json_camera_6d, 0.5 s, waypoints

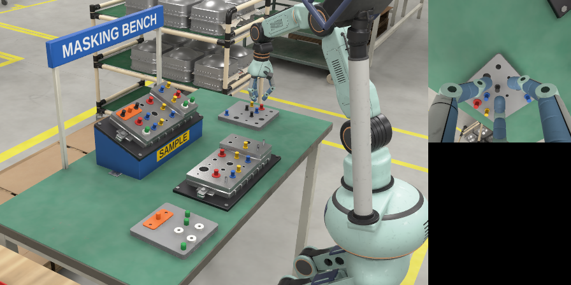R 169 -177 2101, -3 89 45, -98 -13 18, 27, tips 0 -21 147, 19 11 147, -19 11 146. Base. Camera 949, 4 -88 -46
{"arm": {"position": [0.169, -0.177, 2.101], "rotation": [-0.220, 0.435, -0.873, -0.975, -0.129, 0.181], "gripper": 0.027, "thumb": [0.000, -0.021, 0.147], "index": [0.019, 0.011, 0.147], "middle": [-0.019, 0.011, 0.146]}, "base": [0.000, 0.000, 0.000]}

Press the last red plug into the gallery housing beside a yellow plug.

{"arm": {"position": [0.193, -0.210, 2.218], "rotation": [-0.485, 0.384, -0.786, -0.874, -0.250, 0.417], "gripper": 0.028, "thumb": [0.000, -0.021, 0.146], "index": [0.019, 0.011, 0.146], "middle": [-0.018, 0.011, 0.147]}, "base": [0.000, 0.000, 0.000]}
